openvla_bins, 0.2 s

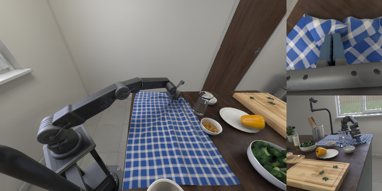R 258 12 771, 43 34 83, 74 40 -55, 3. Camera 492, 0 -81 -59

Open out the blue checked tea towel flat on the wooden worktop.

130 124 126 130 129 127 12
